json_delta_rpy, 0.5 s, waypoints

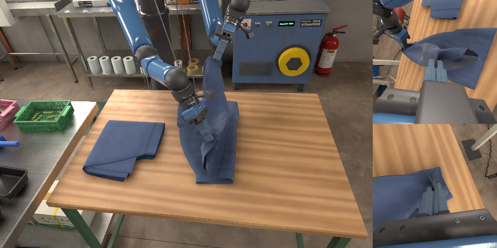R 812 -161 143, 61 19 -77, 65 -68 34, 4. L 561 20 279, 30 -64 -71, -71 35 -61, 5. Base. Camera 1378 -464 786, -69 27 -67, 43 90 -8

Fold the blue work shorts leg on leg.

{"right": {"position": {"x": 20.0, "y": 29.9, "z": 26.6}, "rotation": {"roll": 2.0, "pitch": -6.8, "yaw": -0.6}, "grip": 0.02}, "left": {"position": {"x": 15.8, "y": 24.6, "z": 19.4}, "rotation": {"roll": 4.4, "pitch": -6.0, "yaw": 3.0}, "grip": 0.02}, "base": {"forward": -0.2, "left": 0.0, "turn_left": 0.0}}
